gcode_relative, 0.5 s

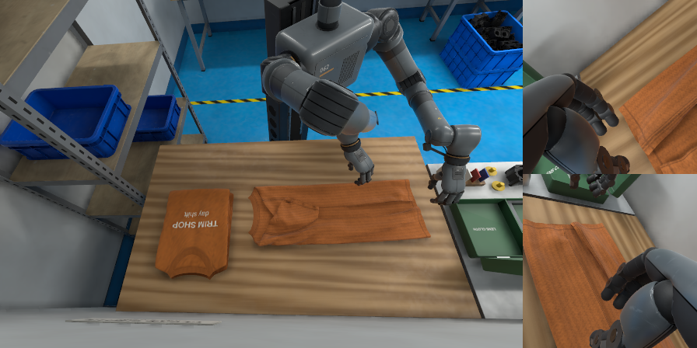R 374 -57 138, -1 0 -100, 100 6 -1, 36, tips 17 20 124, 26 73 124, 6 73 124, -15 73 121. L 595 101 128, 0 -1 -100, -82 57 0, 35, tips 16 -21 123, 26 -73 124, 6 -73 124, -15 -73 121. Base. Camera 563 -556 957, -43 22 -87, 57 82 -8

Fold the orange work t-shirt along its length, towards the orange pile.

T1 G91 G1 X-0.3 Y-2.8 Z-0.6 A0.0 B0.0 C-0.5 S36.3
T2 G91 G1 X5.8 Y-45.0 Z0.3 A0.2 B-0.2 C-4.4 S35.7
M100 (base) 0.0 0.0 3.9
